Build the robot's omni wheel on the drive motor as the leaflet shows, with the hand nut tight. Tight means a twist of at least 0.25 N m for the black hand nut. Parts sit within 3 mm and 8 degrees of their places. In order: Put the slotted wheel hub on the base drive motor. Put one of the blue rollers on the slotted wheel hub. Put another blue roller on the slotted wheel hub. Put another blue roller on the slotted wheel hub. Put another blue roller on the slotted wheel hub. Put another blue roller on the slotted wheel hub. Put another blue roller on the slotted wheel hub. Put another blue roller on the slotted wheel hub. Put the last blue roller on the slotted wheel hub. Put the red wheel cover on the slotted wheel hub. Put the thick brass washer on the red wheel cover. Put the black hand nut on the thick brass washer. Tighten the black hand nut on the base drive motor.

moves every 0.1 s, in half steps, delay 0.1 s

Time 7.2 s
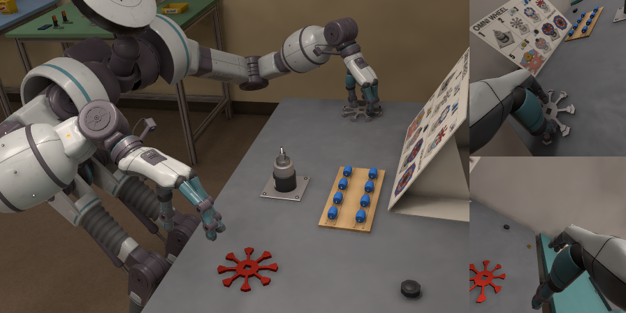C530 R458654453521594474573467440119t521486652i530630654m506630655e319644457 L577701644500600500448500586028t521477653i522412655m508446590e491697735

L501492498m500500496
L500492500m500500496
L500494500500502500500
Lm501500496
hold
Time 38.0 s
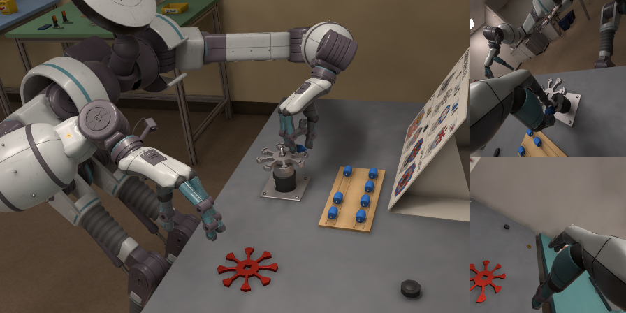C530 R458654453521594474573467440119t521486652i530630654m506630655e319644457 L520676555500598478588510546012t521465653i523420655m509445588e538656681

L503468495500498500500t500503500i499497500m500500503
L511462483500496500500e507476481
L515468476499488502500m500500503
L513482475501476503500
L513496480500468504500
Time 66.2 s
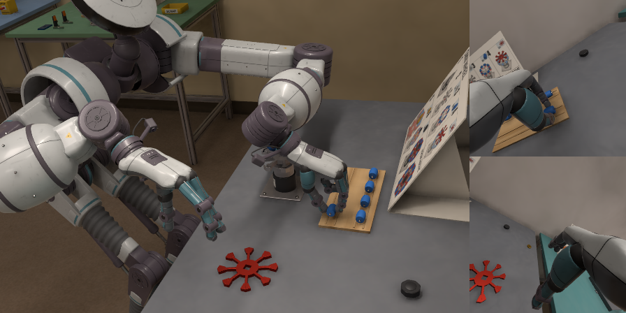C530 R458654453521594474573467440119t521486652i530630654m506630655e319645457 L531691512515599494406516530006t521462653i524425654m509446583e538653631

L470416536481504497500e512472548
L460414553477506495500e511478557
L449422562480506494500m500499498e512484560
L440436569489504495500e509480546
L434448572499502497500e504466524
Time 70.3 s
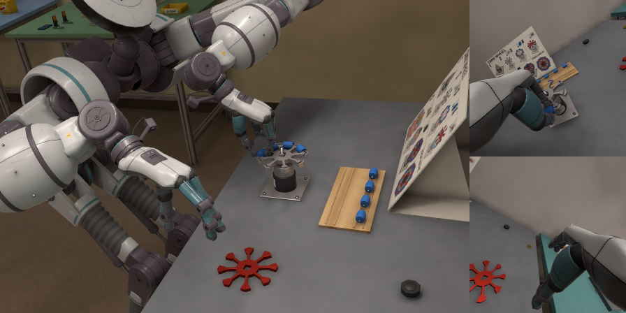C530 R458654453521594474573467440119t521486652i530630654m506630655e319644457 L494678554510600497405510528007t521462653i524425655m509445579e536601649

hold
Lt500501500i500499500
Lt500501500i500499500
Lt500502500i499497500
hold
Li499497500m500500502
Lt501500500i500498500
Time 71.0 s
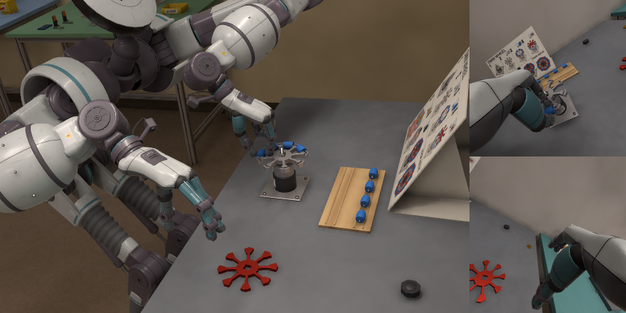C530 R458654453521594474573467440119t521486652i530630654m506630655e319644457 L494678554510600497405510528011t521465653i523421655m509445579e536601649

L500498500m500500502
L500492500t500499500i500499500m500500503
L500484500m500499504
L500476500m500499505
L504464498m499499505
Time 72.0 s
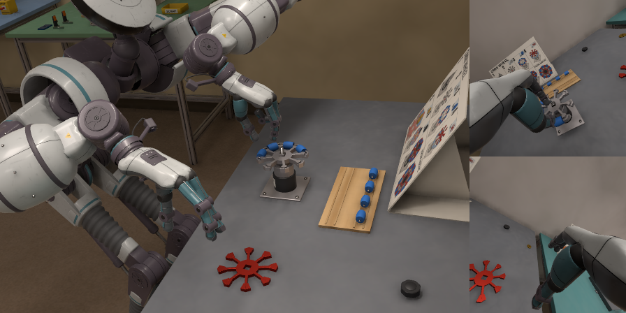C530 R458654453521594474573467440119t521486652i530630654m506630655e319644457 L498665553512599499409512539017t521467653i523417655m509444590e534595658

L531492489505536492500m500501502e503512547
L531496489504536490500e505514553
L530500490503536492500e503518552
L529502492503536492500m500500501e503520552
L528504494503536492500e501520550
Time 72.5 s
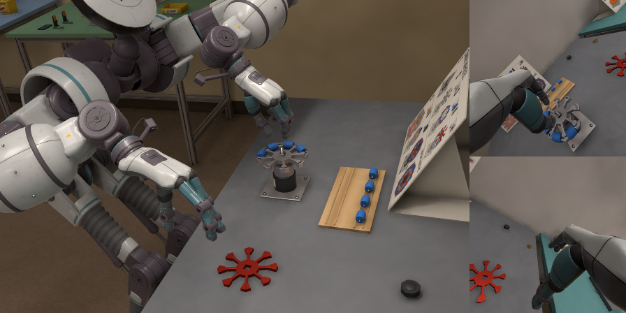C530 R458654453521594474573467440119t521486652i530630654m506630655e319644457 L507664550519598499427515567017t521468653i523416655m509445592e534598670

L526506493501536491500
L526508493500536493500
L526508493500536493500
L525508494500536493500
L525508494500538493500e496522547
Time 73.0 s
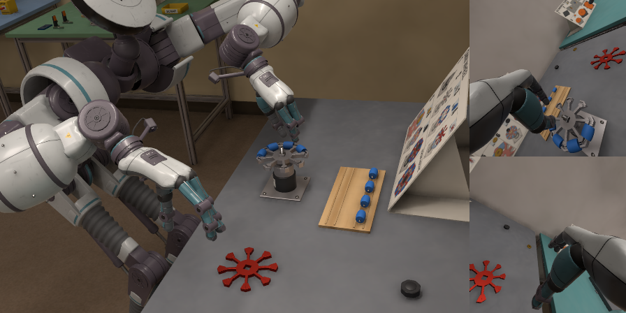C530 R458654453521594474573467440119t521486652i530630654m506630655e319644457 L514665548527596493457518588017t521468653i523416655m509445593e535605681

L525508494500538496500e495518546
L523508493500536496500e495518537
L523510493500536496500e496518533
L525510494500538496500e495516530
L525510494499538497500e495512530
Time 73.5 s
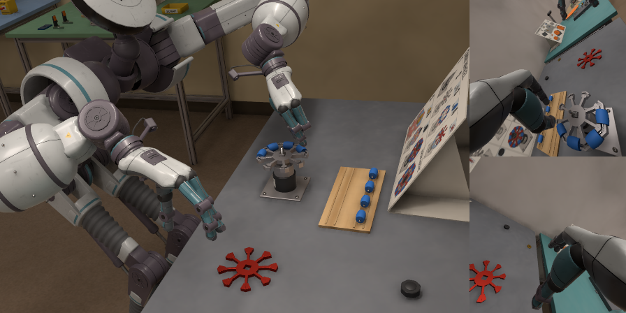C530 R458654453521594474573467440119t521486652i530630654m506630655e319644457 L520667546528595486487518597017t521468653i523416655m509445593e533609691

L524510496499536497500e496508526
L522510495499536497500e496504514
L523510493500538496500
L526510493502538497500
L525510494501536498500
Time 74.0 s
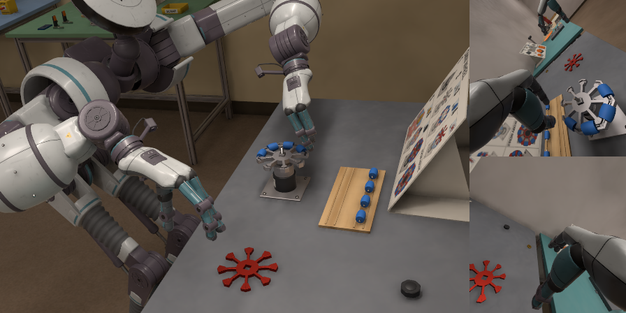C530 R458654453521594474573467440119t521486652i530630654m506630655e319645457 L527670544525594477525517595017t521468653i523416655m509445593e533610694

L525510494501536498500
L525510494504536498500
L524510492504536498500e513532480
L524510492504538498500e514532471
L524510492505538496500
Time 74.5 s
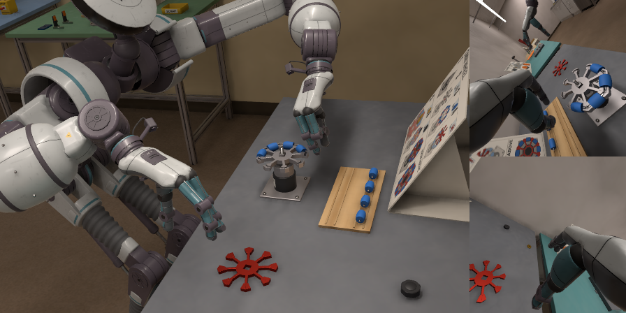C530 R458654453521594474573467440119t521486652i530630654m506630655e319644457 L533672542518594471556514582017t521468653i523416655m509445593e536619690

L523512493505536496500
L524512492505536496500
L524512492508536495500
L523512491508536495500e511512448
L523510491508536495500e510508447
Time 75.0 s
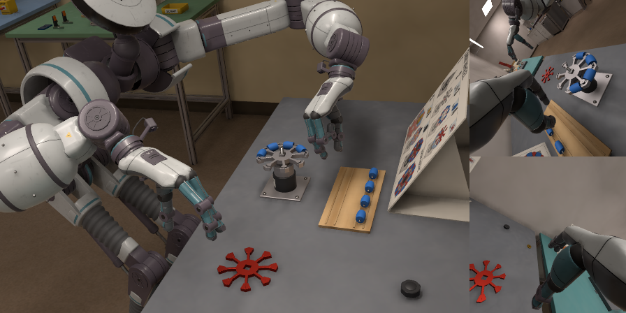C530 R458654453521594474573467440119t521486652i530630654m506630655e319645457 L539676540511595471580509559017t521468653i523416655m509445593e539627679

L524510492506536494500e508504446
L524512492507536493500
L524512492508536491500
L524514492508536491500
L525512490508534491500
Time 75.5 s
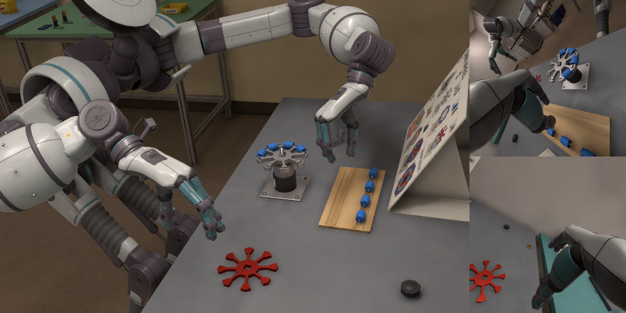C530 R458654453521594474573467440119t521486652i530630654m506630655e319644457 L544678538507596472595502532017t521468653i523416655m509445593e541629664

L525514490508534491500e501492439
L519510493508526491500
L509504496504514493500
hold
hold
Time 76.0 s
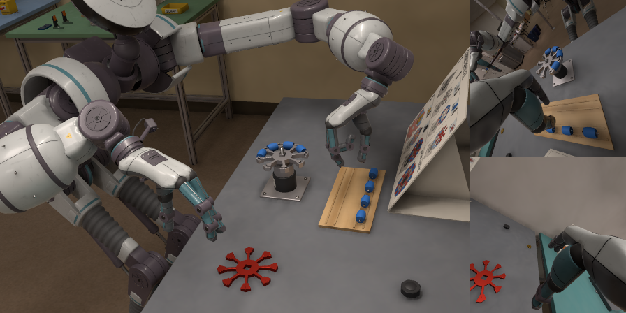C530 R458654452521594474573467440119t521486652i530630654m506630655e319645457 L549681537506596474599496510017t521468653i523416655m509445593e541628655

hold
hold
hold
L503502499
hold
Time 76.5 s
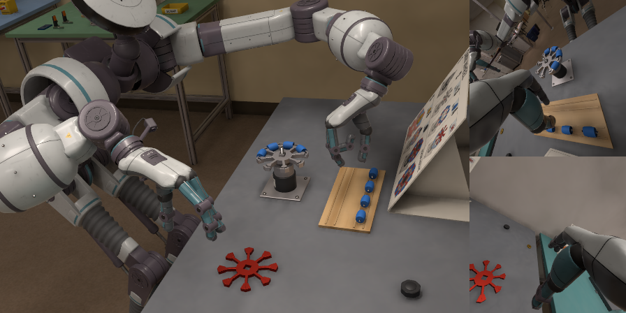C530 R458654453521594474573467440119t521486652i530630654m506630655e319645457 L549681537507596475599495510017t521468653i523416655m509445593e541628655

hold
hold
L509506496502514497500
L520512491504528493500
L525516487505534492500
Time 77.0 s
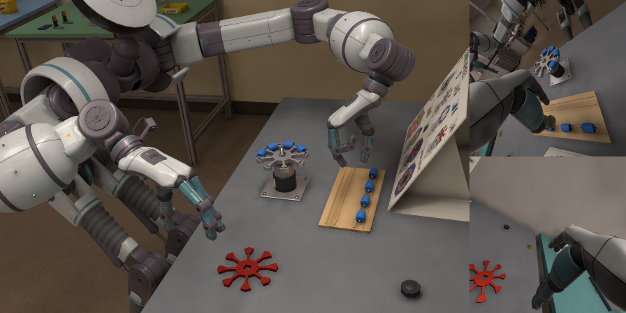C530 R458654453521594474573467440119t521486652i530630654m506630655e319645457 L552682536506597475600493497017t521468653i523416655m509445593e541629650

L526518488505536489500e494492446
L527518491503534488500
L526518493503532488500
L520528494504522490500
L513534494503512495500
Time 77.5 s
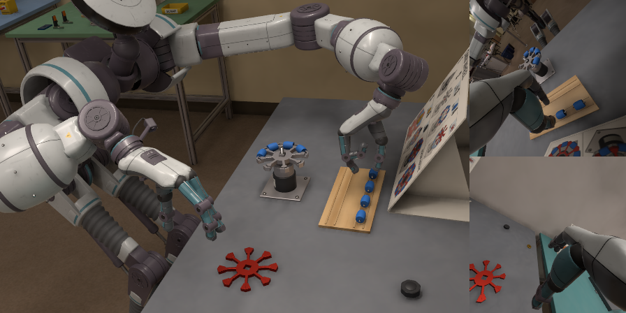C530 R458654453521594474573467440119t521486652i530630654m506630655e319645457 L558688534508597475595485472017t521468653i523416655m509445593e540629638

L507524497
L501508498501502498500
hold
hold
hold
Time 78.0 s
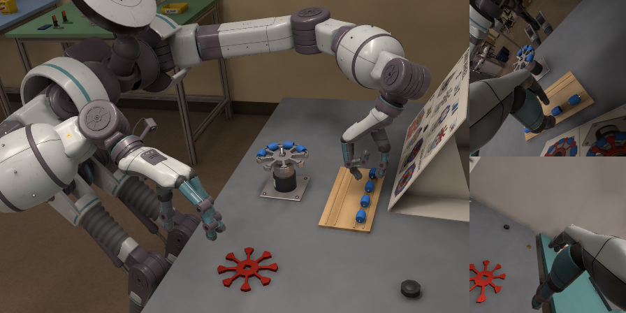C530 R458654453521594474573467440119t521486652i530630654m506630655e319644457 L558691534508597476594484470017t521468653i523416655m509445593e540630637

hold
L501516503
L500532504e501510506
L501540503e500516507
L500534500e500514504
L500522500
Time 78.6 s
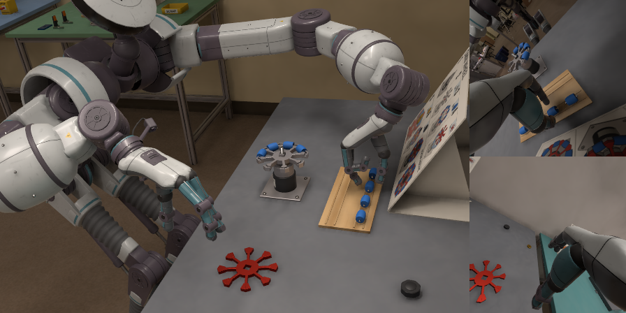C530 R458654453521594474573467440119t521486652i530630654m506630655e319644457 L559697534508597476594484470017t521468653i523416655m509445593e540633637

hold
hold
Lt500499500i500502500
L500504500498500499500t500496500i501505500
hold
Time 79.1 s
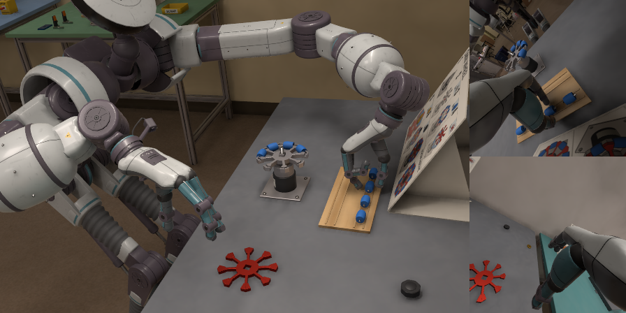C530 R458654453521594474573467440119t521486652i530630654m506630655e319644457 L558698534508597476594485470016t521468653i523417655m509445593e540633638

Lt500496500i501505500
Lt500497500i501505500
Lt500497500i500505500
Lt500497500i500505500
Lt500501500i500503500
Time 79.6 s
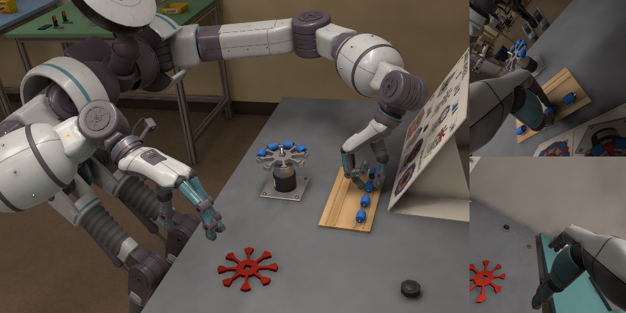C530 R458654453521594474573467440119t521486652i530630654m506630655e319644457 L558698534508597475594484470007t521463653i524424655m509445593e540634638

Lt500498499i500503499m500500499
Lt500494499i501506498m500500497
L501500498t501490498i501508497m500501496
L497480501m500500496
L492456502500498500500t501490498i501509498m500500496
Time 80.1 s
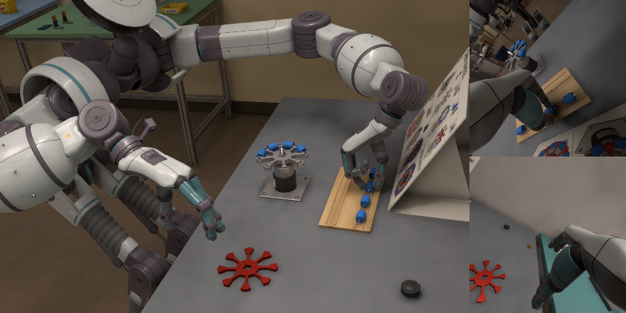C530 R458654453521594474573467440119t521486652i530630654m506630655e319644457 L558697534508597475594484470005t521462653i524426655m509446589e540633638

L476432504498490499500t501492498i501507498m500500496e502464523
L460420508498482496500t501495499i501505499m500500496e502452542
L441420510496476495500t501496499i501504499m500500496e503456556
L427426511493472496500t501495499i501505499m500500497e502462560
L419440513492468497500t501494498i501507498m500499497e499464568
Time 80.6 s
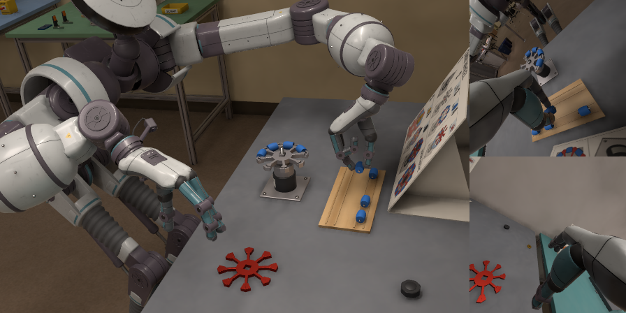C530 R458654453521594474573467440119t521486652i530630654m506630655e319645457 L549680536516596475597480484006t522462653i524425655m509445583e541623649

L413448514493466500500t501493498i501508498m500499497e498468567
L409456516491466504500t501492498i501508497m500499497e497478564
L409466516487466506500t501491498i501509497e497486562
L410472514486468508500e495490563
L409480516483470508500m500500499e495496561
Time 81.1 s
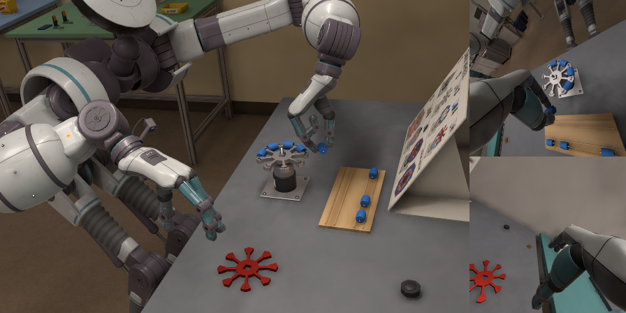C530 R458654453521594474573467440119t521486652i530630654m506630655e319645457 L524667539525593473596480520006t522462653i524426655m509444579e539616665

L407490517481472512500e494500562
L407498517479472511500e493500564
L407514517479474511500e493504557
L411526517480478509500e493508548
L433536512487486506500e498514529
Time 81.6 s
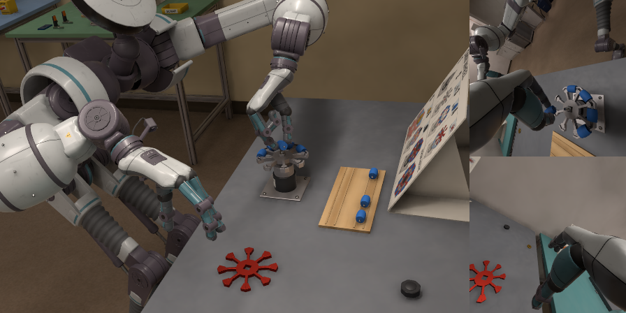C530 R458654453521594474573467440119t521486652i530630654m506630655e319644457 L501667543526590465590491544006t522462653i524426655m509444579e537615680

L460538508492494505500e500516514
L480528502e501510506
Lt501492498i501507498e501504503
Lt501495499i501504499
Lt500496499i500503499m500501502
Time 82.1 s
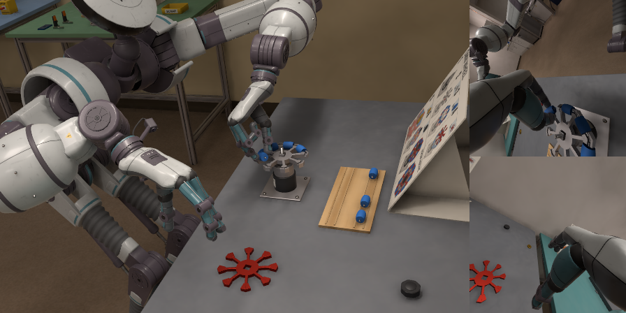C530 R458654453521594474573467440119t521486652i530630654m506630655e319645457 L494673544526589462588495548006t522462653i524426655m509444579e537616681

Lm500501503
Lm500501504
hold
hold
L499504502
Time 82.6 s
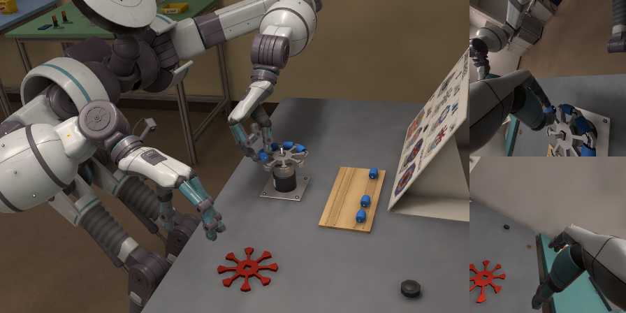C530 R458654453521594474573467440119t521486652i530630654m506630655e319645457 L494673544526589462588495548006t521462653i524425655m509445583e537616681

L501508503502502501500
L501510503
L500508500
L498506503
L497506505
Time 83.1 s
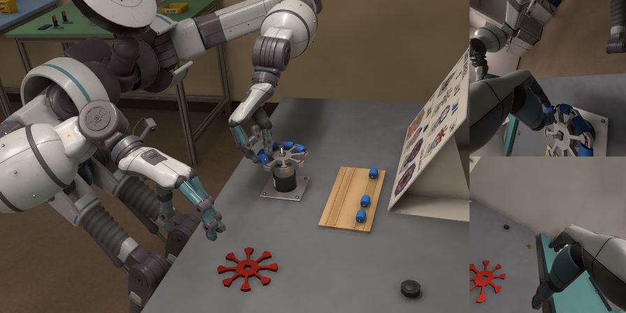C530 R458654453521594474573467440119t521486652i530630654m506630655e319645457 L494675544525589462588495547006t521462653i524425655m509445583e538618681

L500506504506500502500
L501506498511500505500
L503506492518500509500
L505506489524500510500
L505506489527500510500
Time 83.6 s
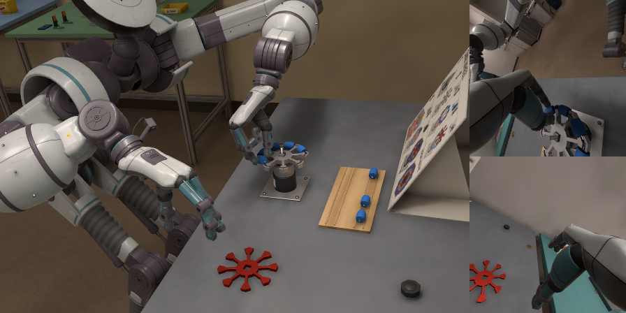C530 R458654453521594474573467440119t521486652i530630654m506630655e319645457 L494677544520594474588494546006t521462653i524425655m509445583e539617675

L503506488525500509500t501495499m500500501
L503504492516500505500t501496499
L502504497
Le499496497
hold
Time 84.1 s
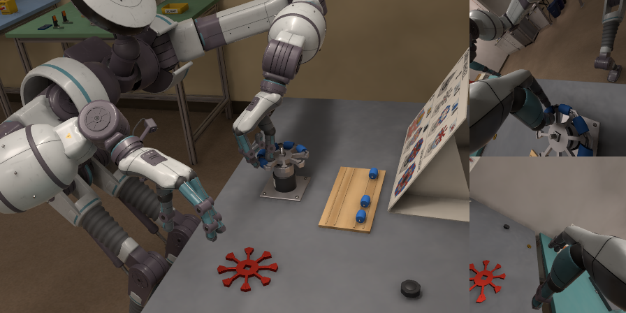C530 R458654453521594474573467440119t521486652i530630654m506630655e319644457 L494678543516598485589493545006t521462653i524425655m509445584e539617668

hold
hold
hold
hold
hold
